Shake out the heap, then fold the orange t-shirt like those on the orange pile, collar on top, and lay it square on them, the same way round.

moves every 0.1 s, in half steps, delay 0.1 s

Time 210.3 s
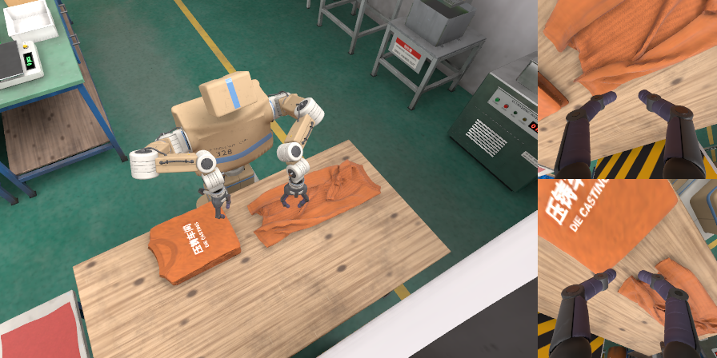C557 R461801410510599496533500595028t500477645i500522646e399721412 L531801416500599488600500503028t500523645i500478646e543725479

R543518556498516496500t500497501i500504501 L466518470484506500500
R543524556497516493500 L465522469484506500500
R542526551497516493500i500502501 L466528470486506501500i500498501
R540530550497518493500 L465532469483506501500
R539536547499518495500e558512509 L467536473481506500500
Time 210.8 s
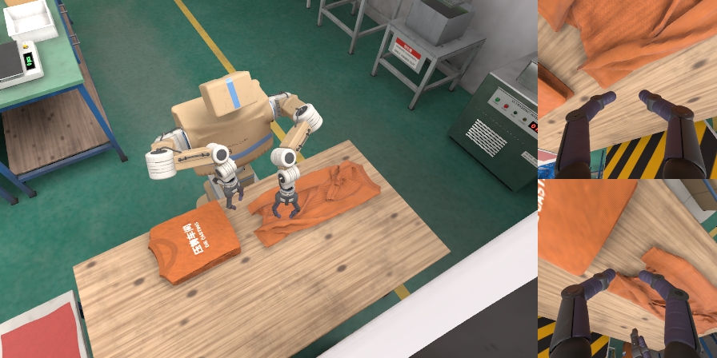C557 R472808423513599492547502589034t500474646i500525646e413722413 L522808406499597476600500498033t500525646i500475646e542730475

R538540546499518495500 L468540476481506500500
R536546541497520493500 L467546478480506502500
R535550535498520492500 L468550479480506502500
R533554527497516493500 L471554482483506501500
R530558523498512496500 L471560487488504500500
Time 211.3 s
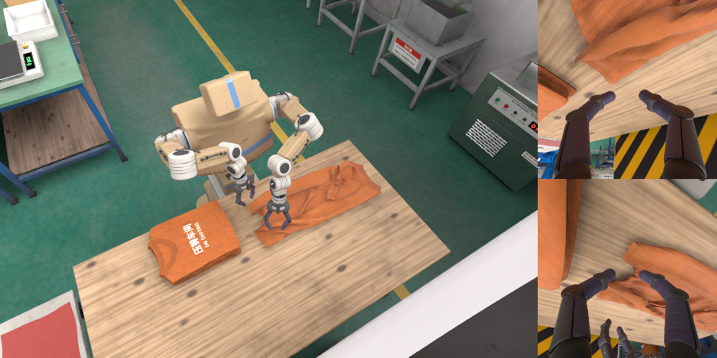C557 R482821433516598487561500579034t500474646i500525647e429727416 L514820399497592460600500493034t500525646i500475647e544738471

R525560517499506497500 L476562490493502500500e485542479
R518562513499502497500 L479562492
R512552507 L484550495
R506536506 L489536498
R502516504 L496516500
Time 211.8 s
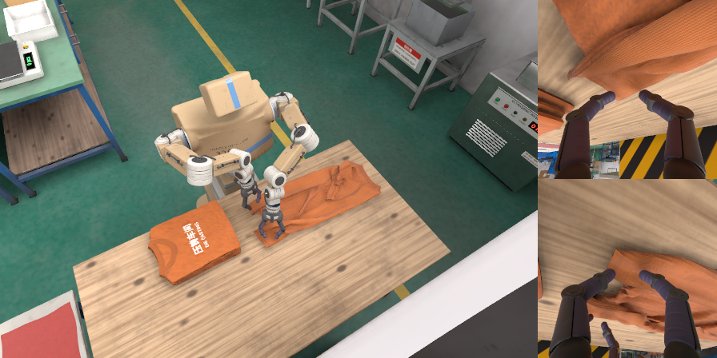C557 R488836437517598485565500576034t500474646i500525647e442739418 L508836396496590456600500491034t500525646i500475647e541748467

L499504502
R499498502
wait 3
L497496501
hold
hold
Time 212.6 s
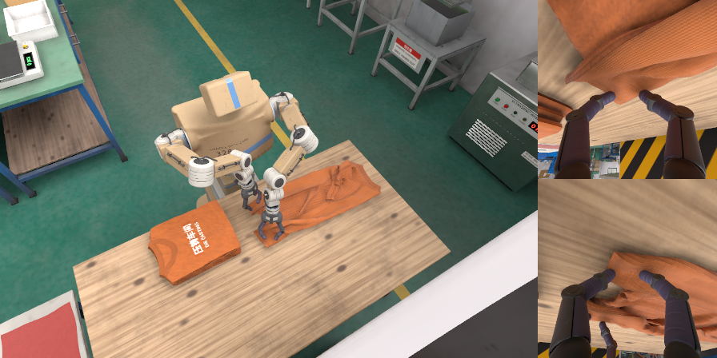C557 R488838437517597485565500576034t500474646i500525647e443740418 L508838396496590456600500491034t500525646i500475647e540750466

hold
R499498502 L499498502
R499502502 L499502502
R499504502 L498504503
R499504502 L498504503
R497504501 L499506502
R496504502e500500500 L501506503
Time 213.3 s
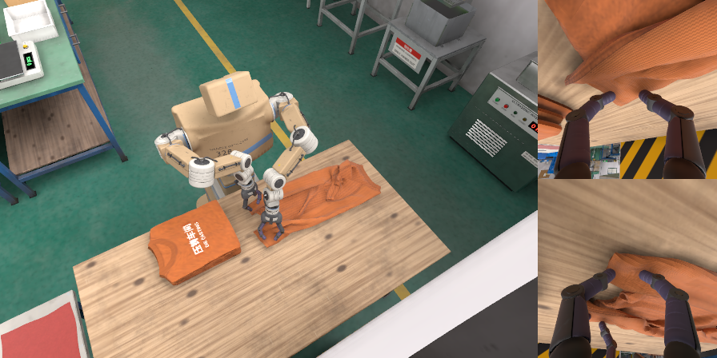C557 R488839437517597485565500576034t500474646i500525647e443741417 L508839396496590456600500491034t500525646i500475647e540751466

R498506503 L501506503500502500500
R499504502 L499504502
R499502502 L499502502
hold
hold
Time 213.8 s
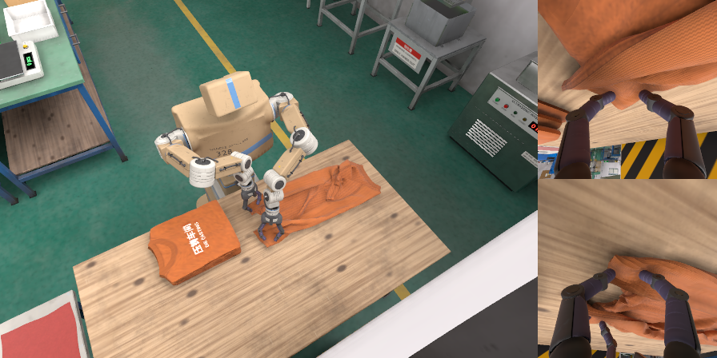C557 R488841437517597485565500576034t500474646i500525647e444742418 L508841396496590456600500490034t500525646i500475647e540752465

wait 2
R499500502 L499498502
L497500501t500501501
R500502500 L498502499
L500502500
L500502500
R497502501
hold
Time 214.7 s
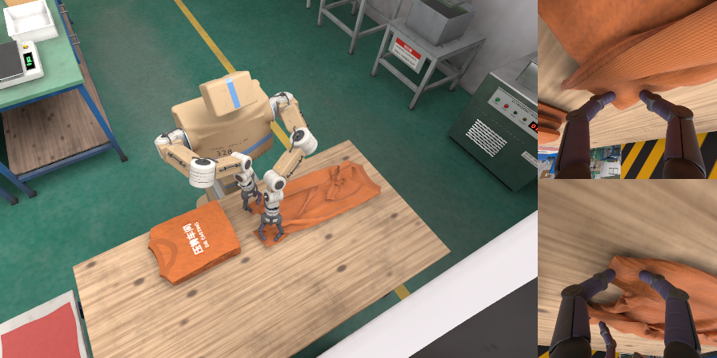C557 R488841437517597486565500576034t500474646i500525646e444742417 L508841395496590456600500490034t500525646i500475647e540753465

R500502500 L499502502
Lt500501500
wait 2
Rt500505500i500496501 Lt500495500i500505500
L499504502
Rt500505500i500496500 Lt500495500
R497504501t500505500i500495500 Lt500495500i500505500
Rt500505500i500495500 Lt500495500i500505500
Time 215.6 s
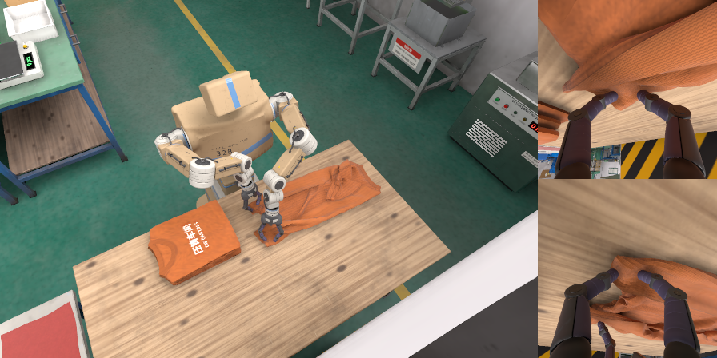C557 R488841437517597486565500576027t500479646i500522647e444742417 L508841395496590456600500490027t500522646i500479646e540753465

Rt500505500 Lt500495500
Rt500505500i500496501 Lt500495500i500505500
Rt500505500i500496500 Lt500495500i500505500
R498502499t500505500i500501500 Lt500495500i500505500
Rt500506500i500501500 Lt500494500i500505500
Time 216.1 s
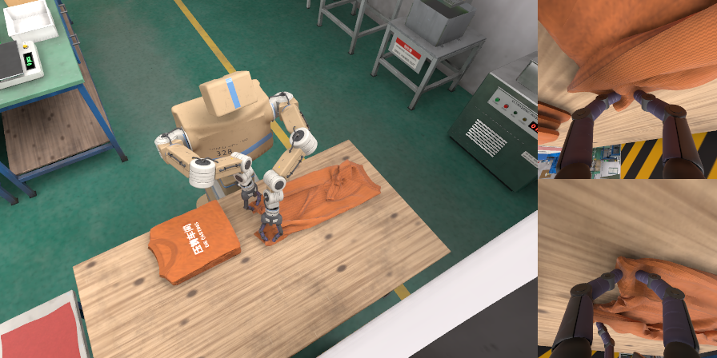C557 R488841437517597486565500576017t500486646i500519647e444742417 L508841395496590456600500490016t500517646i500484647e540753465

Rt500506500 Lt500494500i500505500
Rt500506500 Lt500499500i500506500
Rt500506500i500501501 Li500506500
Rt500506500 Li500506499
R499504502 Li500507499
